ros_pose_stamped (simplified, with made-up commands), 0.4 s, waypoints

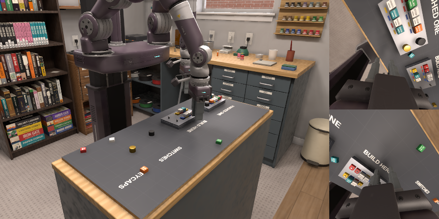R 479 -60 912, 0 1 -100, 81 -59 -1, 27. L 293 123 926, 0 0 -100, 79 -62 0, 27. Base. Camera 917 -755 1283, -60 69 -40, 75 66 1
right_pose: {position: {x: 0.4787, y: -0.0599, z: 0.9117}, orientation: {x: -0.890, y: -0.455, z: 0.000, w: 0.003}}
right_gripper: {position: 0.0270}
left_pose: {position: {x: 0.2935, y: 0.1230, z: 0.9258}, orientation: {x: 0.899, y: 0.438, z: 0.002, w: 0.001}}
left_gripper: {position: 0.0270}
base: {forward: 0.0000, left: 0.0000, turn_left: 0.000}

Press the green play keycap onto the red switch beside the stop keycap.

right_pose: {position: {x: 0.5786, y: -0.0899, z: 0.9084}, orientation: {x: -0.983, y: -0.182, z: -0.005, w: -0.001}}
left_pose: {position: {x: 0.2932, y: 0.1230, z: 0.9257}, orientation: {x: 0.899, y: 0.438, z: 0.002, w: 0.001}}
base: {forward: -0.0002, left: 0.0002, turn_left: 0.000}
